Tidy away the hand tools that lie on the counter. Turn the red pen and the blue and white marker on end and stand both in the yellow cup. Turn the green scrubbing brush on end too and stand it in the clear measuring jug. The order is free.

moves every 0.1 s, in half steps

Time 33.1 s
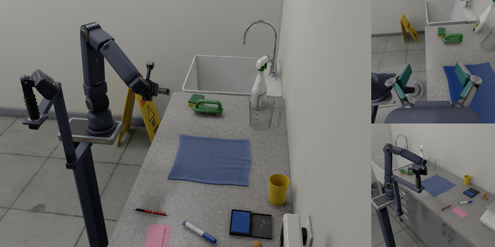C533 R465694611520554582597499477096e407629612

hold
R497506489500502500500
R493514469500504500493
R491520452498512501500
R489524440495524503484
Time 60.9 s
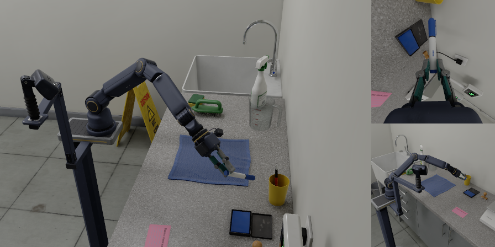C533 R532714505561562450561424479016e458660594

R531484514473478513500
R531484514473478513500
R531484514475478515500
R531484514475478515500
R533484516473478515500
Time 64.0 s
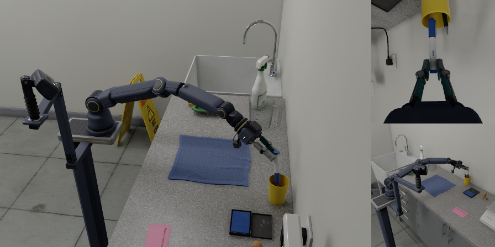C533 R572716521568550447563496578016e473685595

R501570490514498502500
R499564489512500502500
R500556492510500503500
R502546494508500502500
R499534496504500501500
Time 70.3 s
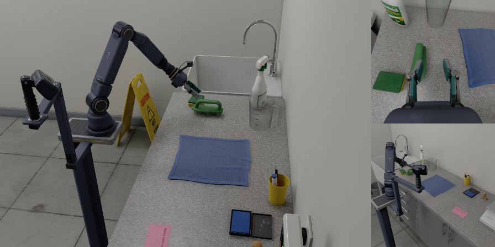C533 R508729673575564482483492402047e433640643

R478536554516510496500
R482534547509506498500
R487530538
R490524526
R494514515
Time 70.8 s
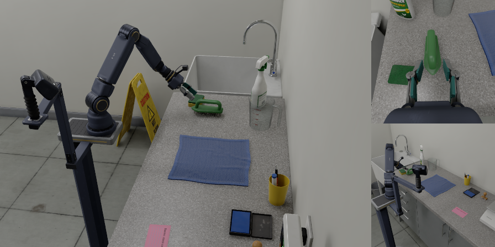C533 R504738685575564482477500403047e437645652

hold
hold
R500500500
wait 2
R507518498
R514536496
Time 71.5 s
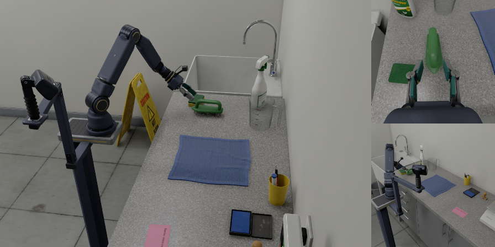C533 R504740686575564482477500403047e438647653

R514540494500498500500
R514538496
R511530497
R507520498
R502512499
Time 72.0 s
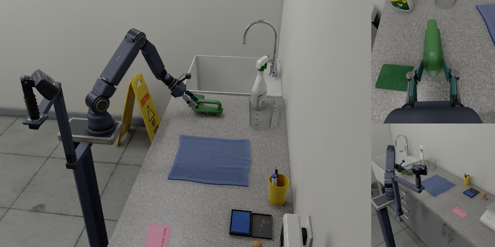C533 R507749685575564483478500402047e443652657

hold
hold
R500498500500500500467
hold
R500500500
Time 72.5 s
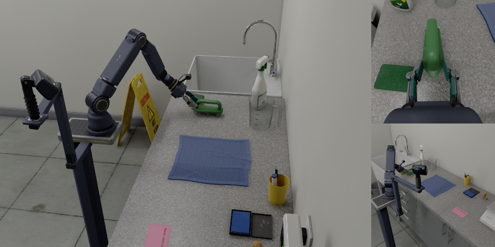C533 R507750685575564483478500402047e443652657

hold
hold
hold
hold
hold
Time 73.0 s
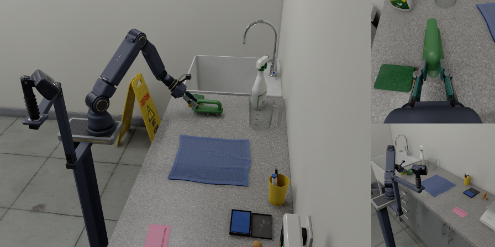C533 R507750685575564483478500402026e443652657

hold
hold
hold
hold
R500482500
R502462499
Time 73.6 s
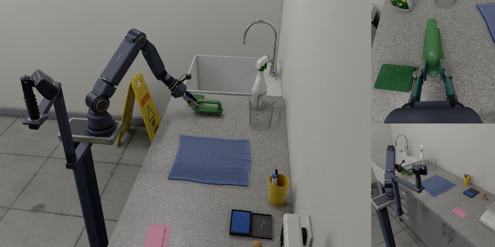C533 R507748685575564483478500402025e443651656

R505448497493494502500
R507442498487488502500
R507448496480484503500
R509458497475478505500
R512462495473476507500
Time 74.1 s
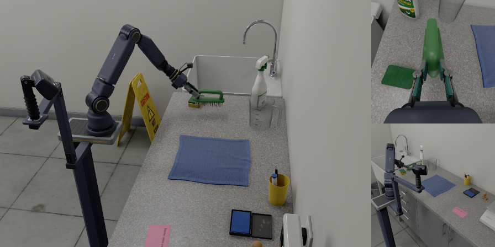C533 R509735684574565484491485402025e438645649

R512464493472476504500
R512466493472476504500
R516466494472476504500
R517468492473478507500
R517468491473478507500
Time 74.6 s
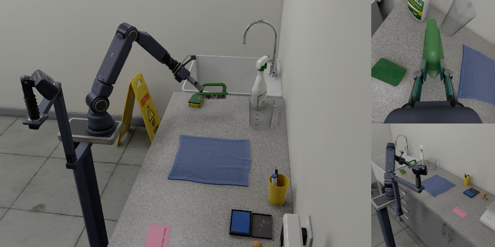C533 R513725682574565483515460410025e436642645

R519470491472476504500
R521470492472476504500
R522470490474476505500
R522472490474476505500
R522474490472476504500
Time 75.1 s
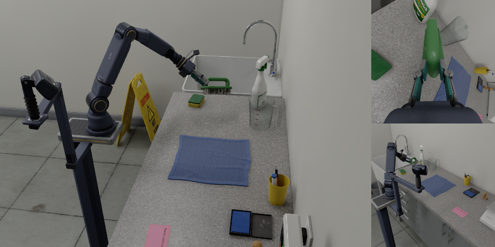C533 R519717679575564484536440429025e435640641

R524474488472476504500
R524476488471476506500
R526476489473476507500
R527476487474476505500
R527478487472476504500
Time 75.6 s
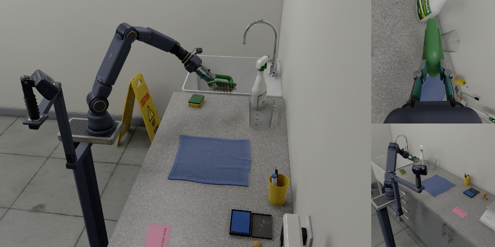C533 R526710676575564484554427457025e436640638

R527478487472476504500
R527480487473478507500
R529480488473478507500
R529480488472476504500
R529478486472476504500
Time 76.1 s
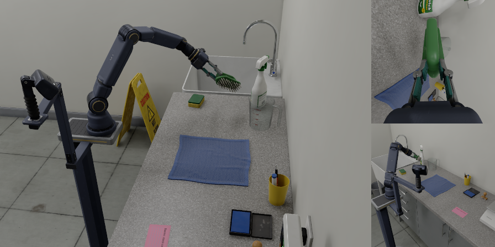C533 R534705672575564483564423491025e439641636

R529480488474476505500
R527480485474476505500
R527480485472476504500
R529480488471476506500
R529480488473476507500
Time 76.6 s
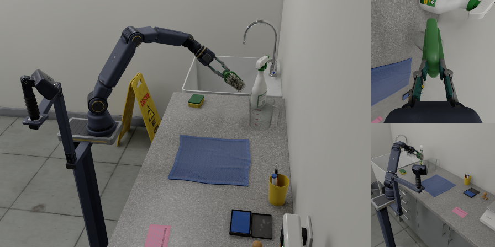C533 R542699669575564483566430527025e443643633

R529482486474476505500
R529482488472476504500
R529480488472476504500
R529482486473476507500
R529482486473476507500
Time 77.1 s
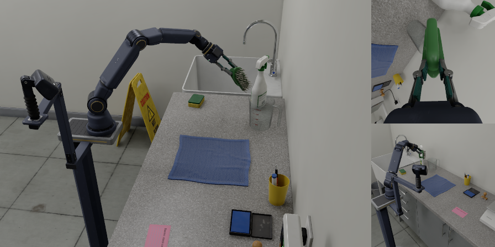C533 R550694665575564484560445558025e448645631

R529482486472476504500
R529484486472476504500
R531484486474476505500
R531486486474478505500
R531486486472476504500
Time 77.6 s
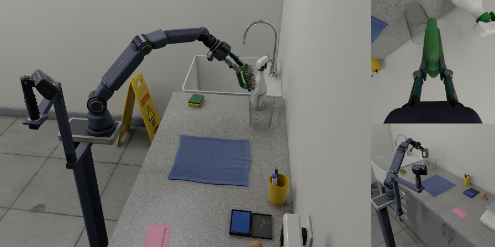C533 R558690661575564484546467582025e453650629

R531486486472476504500
R530488484473478507500
R529492486475478505500
R529494486476480503500
R531498486480484503500
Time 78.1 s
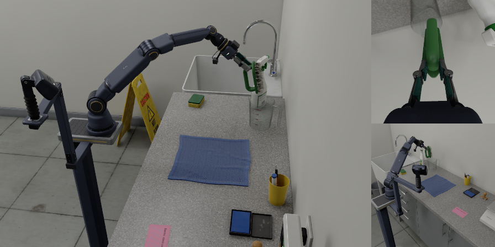C533 R567687657575564484528491596025e460656629

R533502487484486504500
R531508486489492501500
R524514488496496499500
R515510492
R507504498
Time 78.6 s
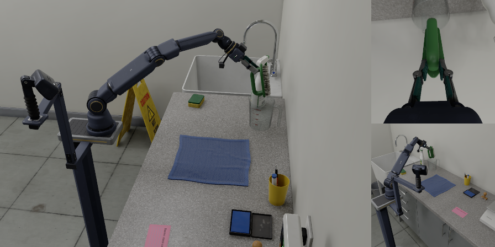C533 R574690654575564484521499598025e465663630

hold
R500500500
hold
hold
R502520499499500502500
R507542498500500506500
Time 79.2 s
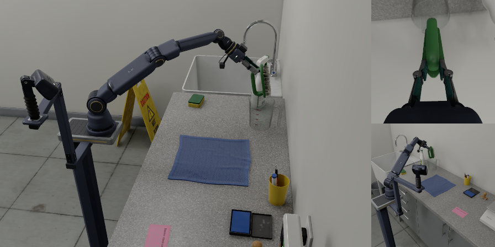C533 R575692654575564484521500598025e465664630

R509562497502500509500
R509572497503500511500
R511582497502500513500
R511584497502500513500
R509578497501500511500
